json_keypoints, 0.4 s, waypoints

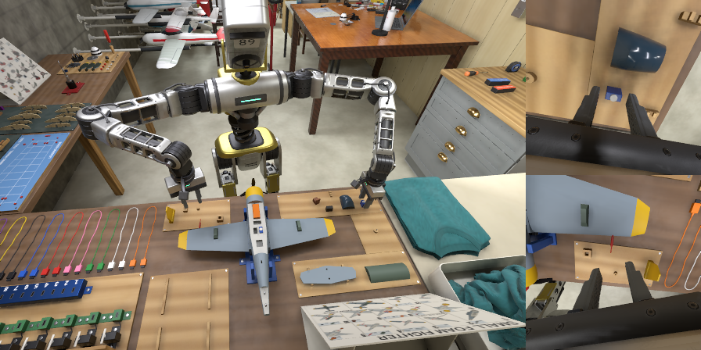R 360 -270 177, 0 0 -100, 18 -98 0, 36. L 424 384 31, 0 0 -100, -98 17 0, 40. Base. Camera 923 -185 851, -66 19 -72, 27 96 0
{"right": {"points": [359.8, -269.7, 296.6, 354.6, -242.5, 176.6, 364.5, -297.2, 176.6]}, "left": {"points": [425.0, 384.6, 151.0, 395.0, 389.7, 31.2, 454.0, 379.2, 30.9]}, "base": [0.0, 0.0, 0.000]}

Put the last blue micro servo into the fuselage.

{"right": {"points": [359.6, -269.6, 296.5, 354.5, -242.4, 176.5, 364.3, -297.0, 176.5]}, "left": {"points": [424.9, 384.5, 151.0, 414.6, 386.2, 31.1, 434.3, 382.7, 31.0]}, "base": [-0.2, 0.0, 0.000]}
